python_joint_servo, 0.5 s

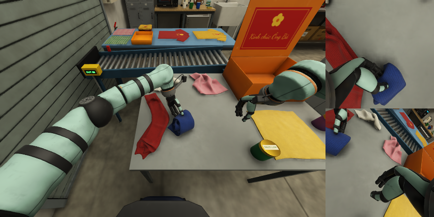R joints 122 97 -111 123 -112 71 -150, 467 -316 119, -31 0 -95, 95 0 -31, 20, tips 13 23 105, 18 56 105, 4 56 105. L joints 92 16 -63 49 136 -110 123, 529 -87 46, -71 -55 -44, -35 -27 90, 21, tips 13 -23 104, 17 -57 105, 4 -57 105. Torso joints 150. Base. Head 0 36. Camera 212 -2 475, 64 0 -77, 0 -100 0
right.servo_j([2.130, 1.696, -1.937, 2.142, -1.956, 1.248, -2.611])
right.gripper.move(0.020)
right.move_thumb(0.013, 0.023, 0.105)
right.move_index(0.018, 0.056, 0.105)
right.move_middle(0.004, 0.056, 0.105)
left.servo_j([1.611, 0.276, -1.098, 0.852, 2.369, -1.915, 2.143])
left.gripper.move(0.021)
left.move_thumb(0.013, -0.023, 0.104)
left.move_index(0.017, -0.057, 0.105)
left.move_middle(0.004, -0.057, 0.105)
torso.move(0.150)
base.move(0.000, 0.000, 0.000)
head.move(0.001, 0.621)

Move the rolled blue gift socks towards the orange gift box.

right.move_thumb(0.013, 0.022, 0.105)
right.move_index(0.018, 0.056, 0.106)
left.servo_j([1.613, 0.282, -1.103, 0.873, 2.357, -1.907, 2.153])
left.gripper.move(0.020)
left.move_thumb(0.013, -0.023, 0.105)
left.move_index(0.018, -0.057, 0.105)
left.move_middle(0.004, -0.056, 0.105)
